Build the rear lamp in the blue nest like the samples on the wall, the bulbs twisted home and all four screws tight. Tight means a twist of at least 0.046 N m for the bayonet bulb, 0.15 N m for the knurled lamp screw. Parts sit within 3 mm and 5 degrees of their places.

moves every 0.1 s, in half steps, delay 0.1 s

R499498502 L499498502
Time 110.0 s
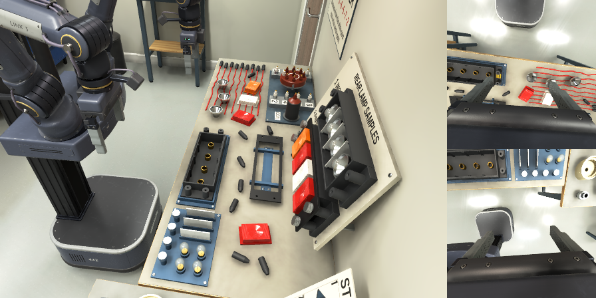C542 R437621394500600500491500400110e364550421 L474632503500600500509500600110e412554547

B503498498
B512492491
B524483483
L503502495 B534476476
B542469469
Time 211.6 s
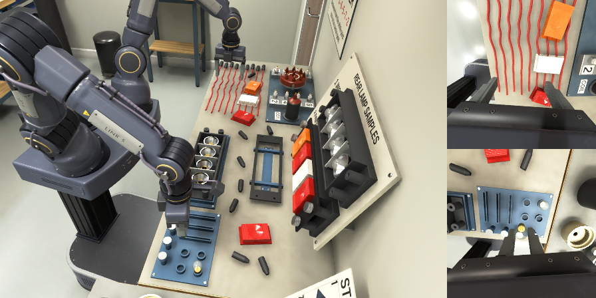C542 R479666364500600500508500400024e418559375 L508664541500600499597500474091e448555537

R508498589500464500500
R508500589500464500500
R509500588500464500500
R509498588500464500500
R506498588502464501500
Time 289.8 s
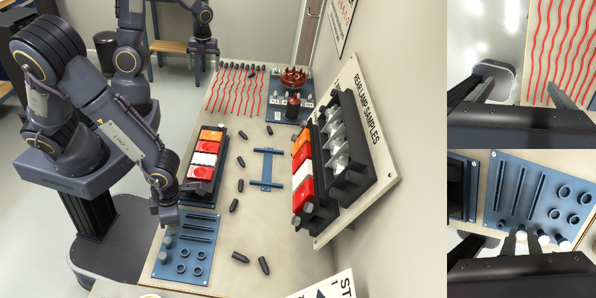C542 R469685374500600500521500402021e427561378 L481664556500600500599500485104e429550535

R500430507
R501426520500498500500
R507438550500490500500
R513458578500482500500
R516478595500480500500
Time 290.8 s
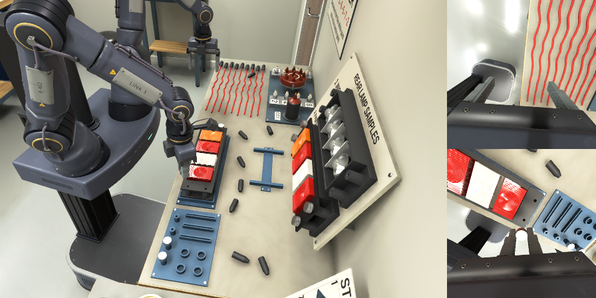C542 R475666410500600499544499410021e420554391 L481664556500600500599500485104e429550535

R516498602503480499500
R516498602502480501500
R516498599500480500500e533510555
R515500601501480498500
R516498599501482498500
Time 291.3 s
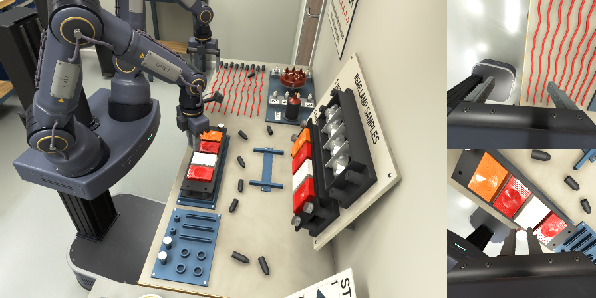C542 R480666439500600499560500420021e430556404 L481664556500600500599500485104e429550535

R516498599501482498500
R516498602500480500500
R516500602500480500500
R514506598503480499500
R513514585503482499500
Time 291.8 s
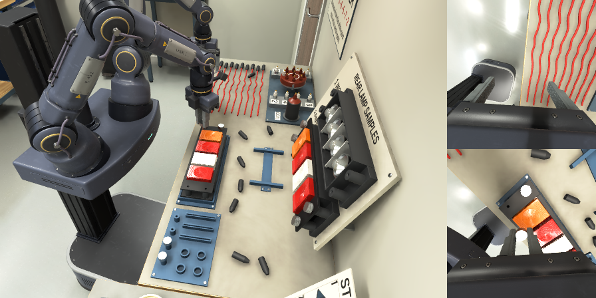C542 R485667467500600499574500433021e439562420 L481664556500600500599500485104e429550535

R508526560501488498500
R503534531500494500500
R501522510
R500504500501500498500
R498498499
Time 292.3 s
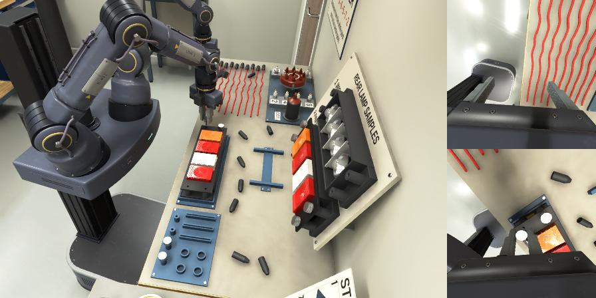C542 R487673478500600500579500439021e445569430 L481664556500600500599500485104e428550535

hold
R497500498
R497500493
R498502489
R498504489
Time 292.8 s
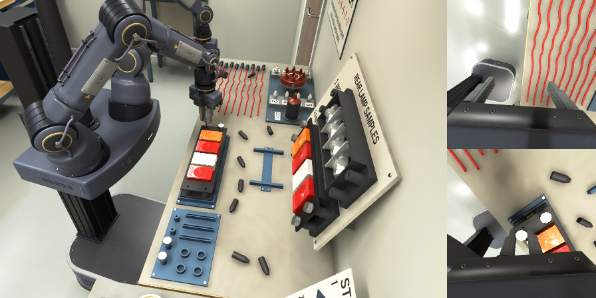C542 R487673478500600500579500439021e445568430 L481664556500600500599500485104e428550535

R499508494
R499508497
R498508499
R498510499
R498510499
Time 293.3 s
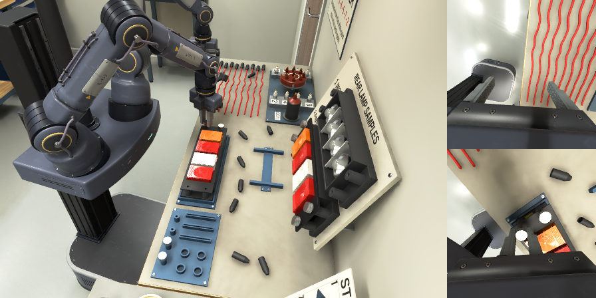C542 R487676477500600500579500439021e446569430 L481664556500600500599500485104e428550535

R497510498
R497510498
R498506499
hold
hold
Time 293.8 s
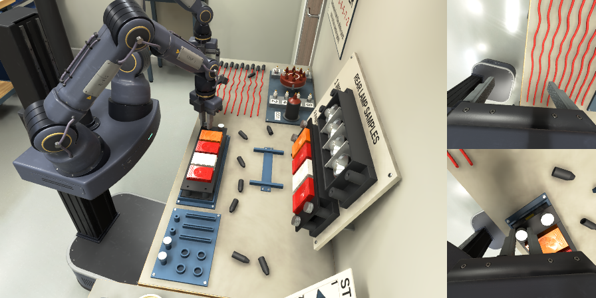C542 R487678477500600500579500439021e447570430 L481664556500600500599500485104e428550535

R498500499500500500510
hold
hold
hold
hold
hold
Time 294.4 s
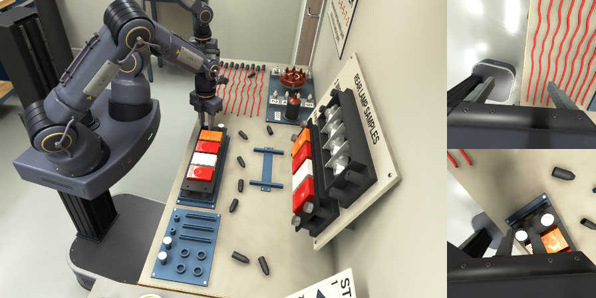C542 R487678477500600500579500439031e447570430 L481664556500600500599500485104e428550535

R497484498 L501498488500490500460
R496462495 L504498469500470500460
R493450474501494498503 L509500446500448500460
R488456439501486498500 L514500428500430500500
R482474411500482500500 L518500418500420500460
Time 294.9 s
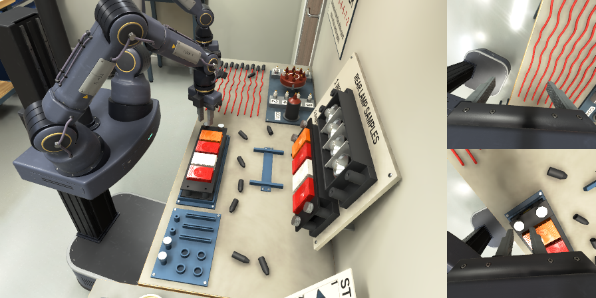C542 R487670473501600501581500441031e444567427 L483664548500600500599500514093e428550535

R481488399499480502500 L520500412500412500460
R482496397499480502500 L519500414500412500462
R479498395500480500500 L519500414498412499500
R479498397500480500500 L518500416498414499500
R479498397500478500500 L519500414500412500500
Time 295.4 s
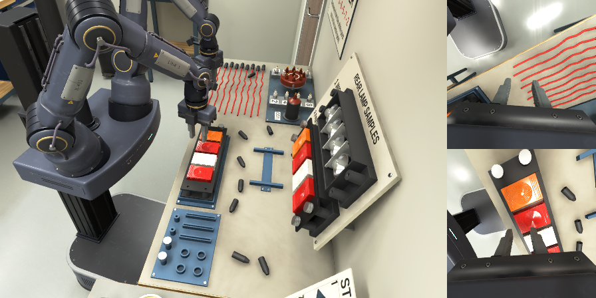C542 R482668445500600501591500458034e437560407 L489665524500600500558500582034e433551534

R479500397498478499500 L520500415500414500500
R480500393497480501500 L520500412498412499500
R479500395499480502500 L520500412498410499500
R481498396500480500500 L519500414498410499500
R481498396498478499500 L519500414498412499500
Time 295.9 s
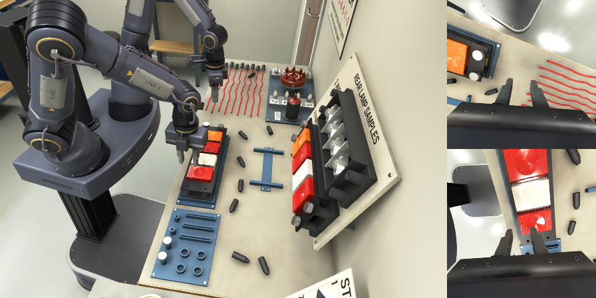C542 R477668417500600501597500477034e427557389 L495665500500600500479500598034e444551527

R479498397498478499500 L519500414498412499500
R481500396500480500500 L519504417500414500500e533502428
R481500399499480502500 L518508423500418500500
R481500399499480502500 L515512438498426499500
R481500399498480499500 L508518467498442499500
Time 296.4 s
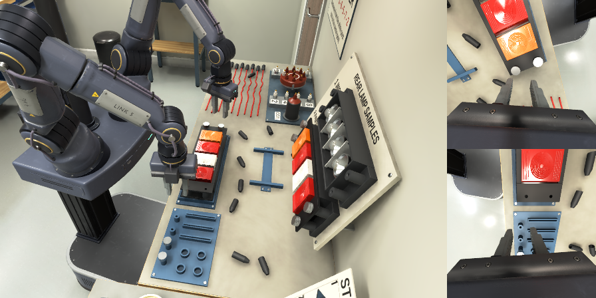C542 R472668388500600501600500496034e415557377 L500667478500600501415500553034e454552509

R482508401498480499500 L503516488498462499500
R483520414500478500500 L499506497
R486532431500478500500
R493540460498482499500
R495534482497486501500 L499500502500500500500
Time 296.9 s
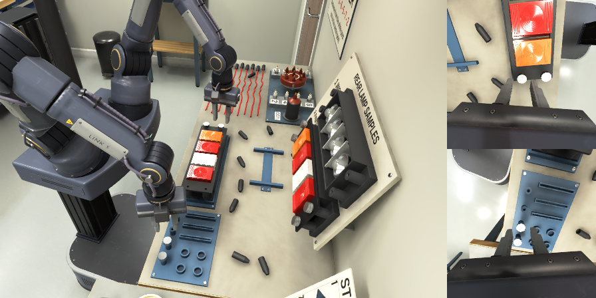C542 R467675364500600501598500517034e412561368 L501669475500600500405500532034e456553503

hold
R497502501
hold
R499498502
L499498502
hold
L498498503
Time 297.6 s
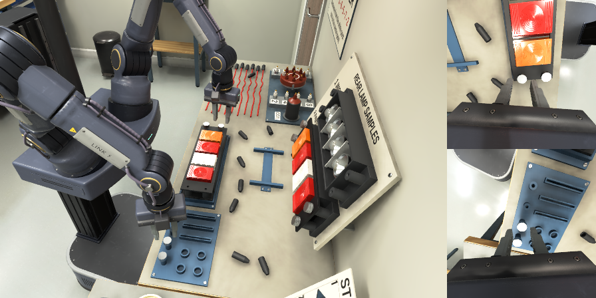C542 R467677363500600500598500520034e413562367 L501669475500600500405500532034e456553503

R501498503
hold
R499498502
L499498502
R497502501
R497516501
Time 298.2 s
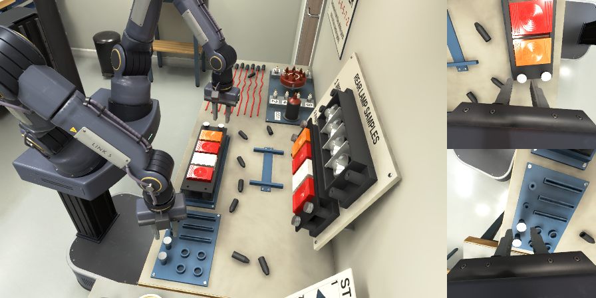C542 R467677363500600500598500520034e413562367 L501669475500600500405500532034e456553503

R500532500501500498500
R500538500 L499500502
R497534501500500500466
R499520502
R499506502
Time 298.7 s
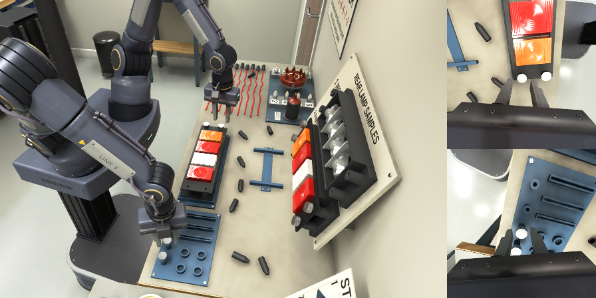C542 R468686363500600500598500520032e419566364 L501669475500600500405500532034e456553503

hold
hold
hold
R499494502 L499498502500498500500
R497474501 L499500502500490500500
R499448502 L497502501500482500500
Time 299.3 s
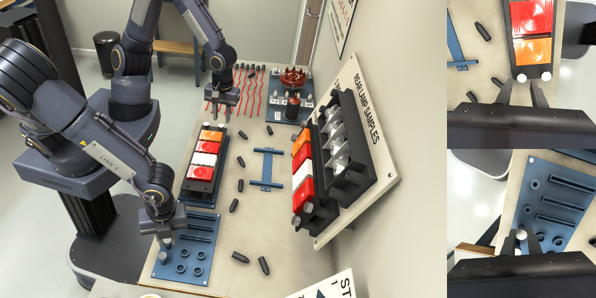C542 R467685363500600500598500520021e419566365 L501669475500600500405500530034e456553503

R502430508 L497502501498474499500
R506424516500498500500 L497504501498466499500
R511442527500482500500 L499506502500464500500
R517464535500464500500 L499506502500462500500
R524480547500456500500 L499506502500462500500
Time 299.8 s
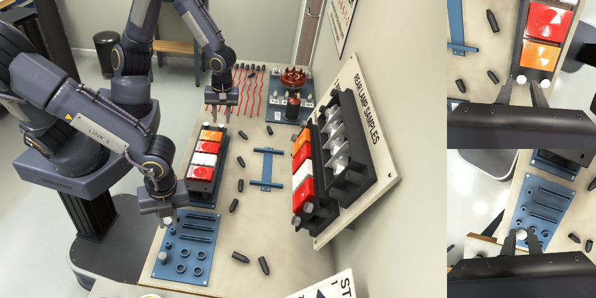C542 R470668368500600500594500534021e410559370 L501671475500600500400500498034e455553499

R529484558500454500500 L497506501500464500500
R532490567500454500500 L499504502500464500500
R534496571500454500500 L499504502500462500500
R534498568501456498500 L498506499500462500500
R532498564501456498500 L497506501500464500500
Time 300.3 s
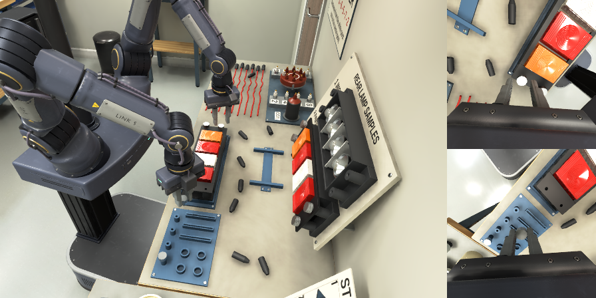C542 R478666384500600500574500567021e416560371 L501673475500600500406500466034e455553496

R531498566500454500500 L497504501500466500500
R532500564500454500500 L499504502500470500500
R529508560501456498500 L499518502500482500500
R524516550501460498500 L499530502501494498466
R517526535500472500500 L497524501
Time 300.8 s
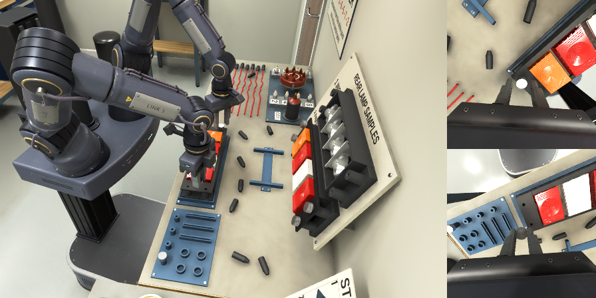C542 R488668402500600501536499593021e429565373 L501677475500600500418500443034e457555490

R508530520500486500500
R503520509
hold
R497498501
hold
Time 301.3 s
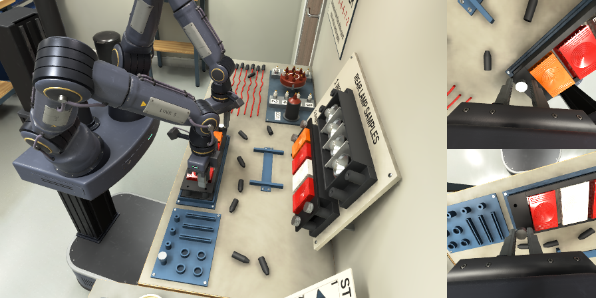C542 R489673404500600501530499595021e433568374 L501678475500600501417501444034e457556489

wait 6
R497500501
hold
hold
hold
R500500500
R504504501
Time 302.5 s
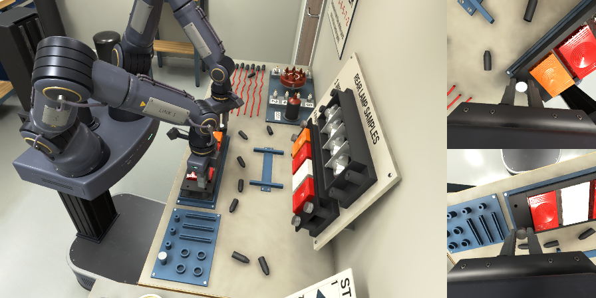C542 R489673404500600501530499595021e433568374 L501678475500600501417501444021e457556489

R507506500497500501500
R506506499
R503506499
R500508500
R497510501
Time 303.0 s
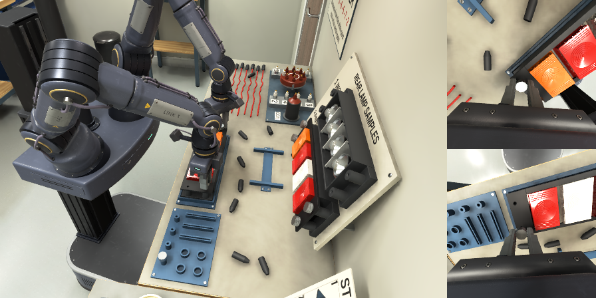C542 R491675404500600500530501595021e435569374 L501678475500600500417501444021e457556489

R497510501
R499510502
R499510502
R499510502
hold
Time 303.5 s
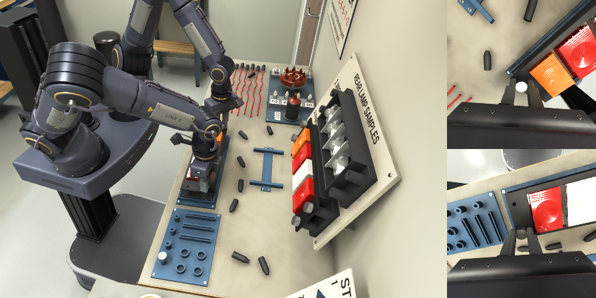C542 R491678404500600500530500595021e437571374 L501678475500600501417501444021e457556489

R497504501
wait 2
R497504501500508500500 L499498502498508499500
R497504501500522500500 L499498502500522500500
R497504501500556500500 L499498502500556500500
R497504501500590500500 L499498502500590500500
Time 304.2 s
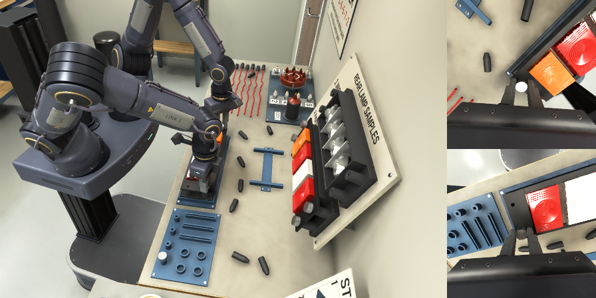C542 R491678404500600500537500593021e437570374 L501678475500600500413501450021e458556490

R499504502500608500500 L499498502500606500500
R499504502500612500500 L499498502500610500500
R499504502499610497500e505484539 L499500502500610500500
R499504502499610497500 L499500502500608500500
R499504502500610500500 L499500502500606500500
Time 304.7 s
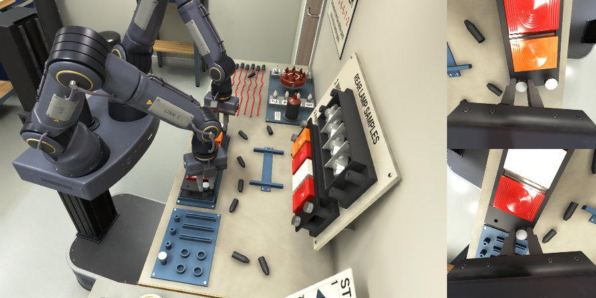C542 R491678404500600500597500523021e437566382 L501678475501600500410501543021e462556500

R501504503500612500500 L499500502500610500500
R501504503500612500500 L499500502500610500500e516510537
R501506503501610498500 L497500501502608501500
R502506501499612497500 L497500501500608500500
R502506501498612499500 L497500501500610500500
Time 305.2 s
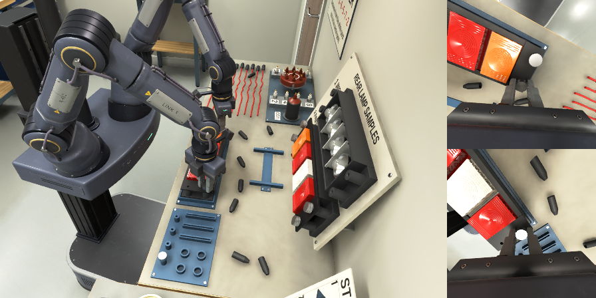C542 R490678404500600500570500429021e438563392 L501678475500600500490500600021e466558509

R502506501501610498500 L499500502500610500500
R503506499499612497500 L499500502500610500500
R503506499498612499500e509498552 L499500502501610498500
R503506499498612499500 L499500502501608498500
R503506499499612497500 L499500502501608498500
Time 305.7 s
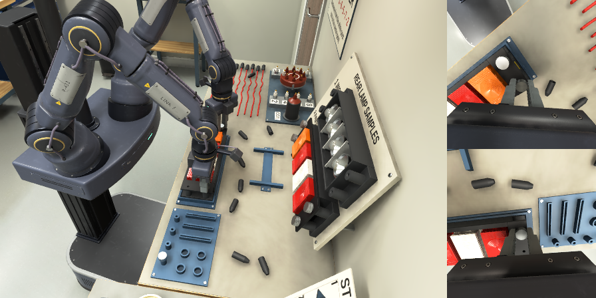C542 R490678404499600500473500404021e438561403 L501678475500600500581500558021e469561517

R501506498499610497500 L499500502501610498500
R501506498498610499500 L499500502501610498500
R502506497498610499500 L499500502501608498500
R501506498498612499500 L499500502501610498500
R499506497498610499500 L499500502501606498500
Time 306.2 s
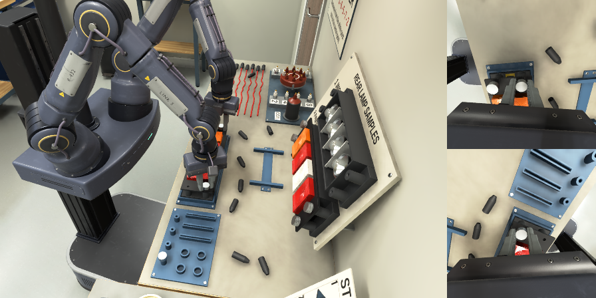C542 R490678405499600500403500475021e439561416 L501678475500600500591500459021e472565523

R499506497498612499500 L499500502501608498500
R499506497498612499500 L499500502501610498500e514522526
R499506497498608499500 L499500502500608500500
R499506497498604499500 L499500502500602500500
R498506499498564499500 L499500502501562498500
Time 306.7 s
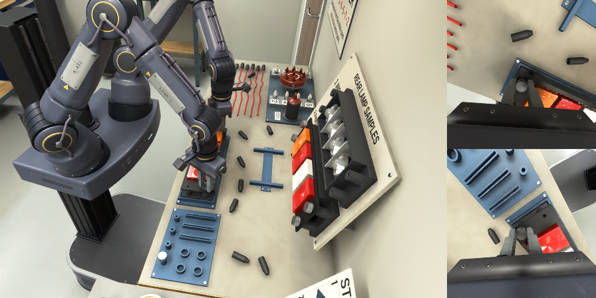C542 R491678404500600500429500570021e441564429 L501678475500600500511500401021e476570530

R497506498498524499500
R497506498500506500500 L499500502500504500500
hold
hold
R498498499 L498498499500500500500
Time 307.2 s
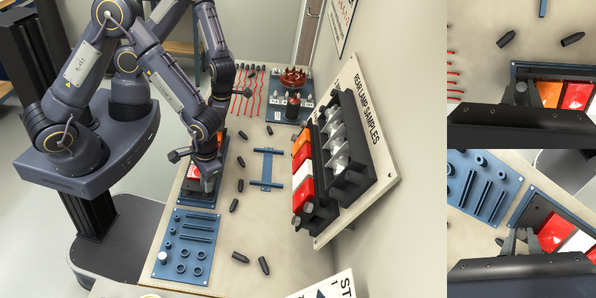C542 R491678404500600500452500588021e441566433 L501678475500600500483500401021e477571531

hold
hold
hold
R498502499500492500510 L497500501500490500510
R497504498500478500500 L497500501500476500500
R497506498500444500500 L497500501500442500500
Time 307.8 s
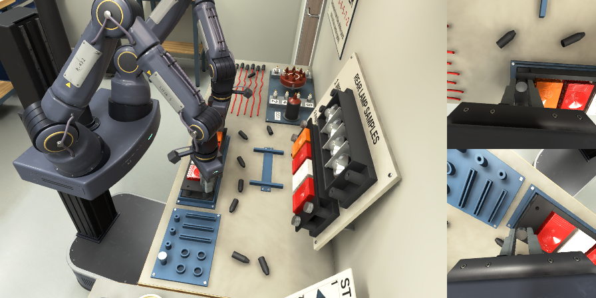C542 R491678404500600500450500587021e441566432 L501678475500600500485500401021e476571531

R497506498500408500500 L497500501500408500500
R498502499500394500500 L498498499500394500500
R498498499500392500500 L498498499500392500500
R498498499500392500500 L497498501500392500500
R497498501500390500500 L498498499500390500500
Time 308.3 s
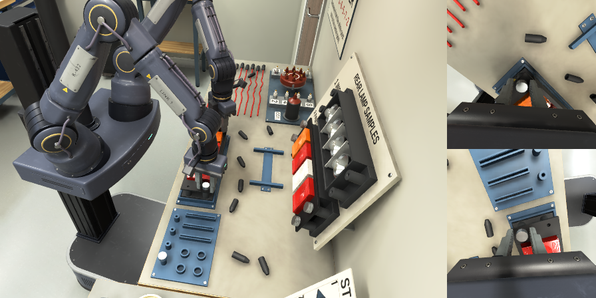C542 R491679404500600500403500524031e440563422 L501679475500600500561500421031e474567526

R497498501500392500500 L498498499500390500500
R498498499500390500500 L498500499500390500500
R498500499500394500500 L497500501500394500500
R497500501500390500500 L497498501500390500500
R497498501500392500500 L498498499500390500500
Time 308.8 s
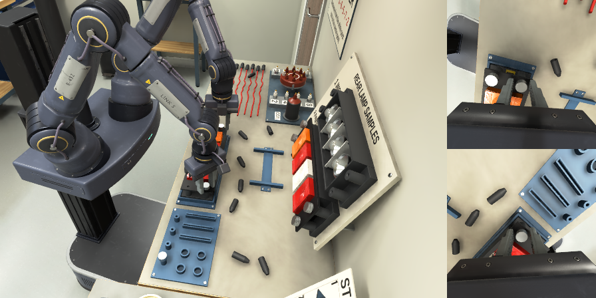C542 R491679404500600499431500428031e439561409 L501679475500600500599500513031e471563519

R498498499500392500500 L498498499500392500500e494492479
R498500499500394500500 L497498501500394500500
R499500502500392500500 L497500501500392500500
R497500501499392502500 L498500499500392500500
R498498499500392500500 L498498499500392500500
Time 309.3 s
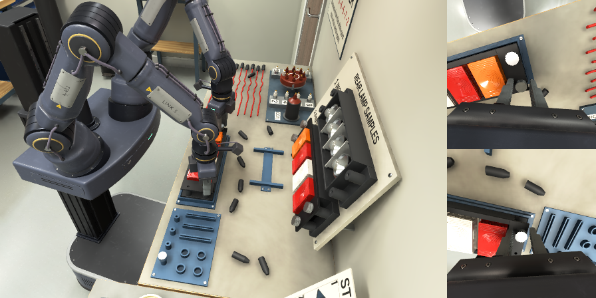C542 R491679404500600500527500404031e438562397 L501679475500600500539500592031e468559513

R498498499500392500500 L498498499500390500500
R497500501500392500500 L497500501500390500500
R499500502500392500500 L497500501500392500500
R497500501500392500500 L497498501500392500500
R497500501500390500500 L499498502500390500500
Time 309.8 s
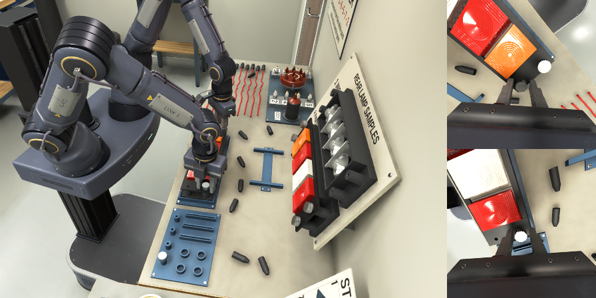C542 R491679404500600500599500485031e438566384 L501679475500600500431500573031e463557503

R498500499500392500500 L499500502500394500500
R500498500500392500500 L498500499500392500500
R499498502500392500500e501514477 L498498499500392500500e485498468
R497500501500392500500 L497498501501392498500
R497500501500402500469 L498500503501402498469
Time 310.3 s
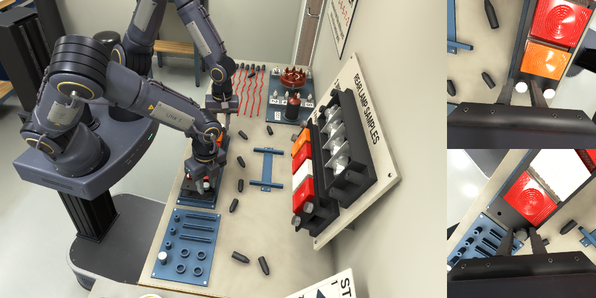C542 R491679404500600500563500578031e438570376 L501678475500600500402500478031e459556493

R497498501500444500500 L497500501500446500500
R499498502500500500500 L498498499498502499500
R499500502500554500500 L499498502500554500500
R497500501500592500500 L499500502500592500500
R499500502498606499500 L499500502500606500500
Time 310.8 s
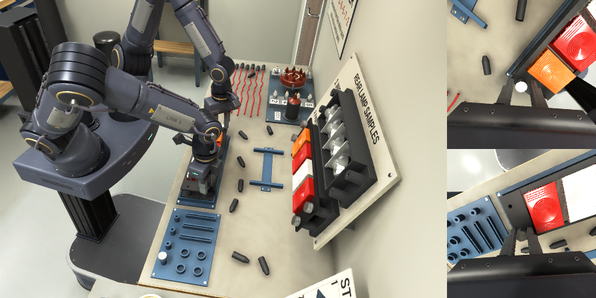C542 R491679404500600500557500582021e438569377 L501679475500600500404500471031e460556494

R499500502498610499500 L499498502500610500500
R499500502500610500500 L499498502500610500500
R499500502500610500500 L500500500500610500500
R499500502500610500500 L497500501500608500500
R499500502500610500500 L497500501500608500500e518510538
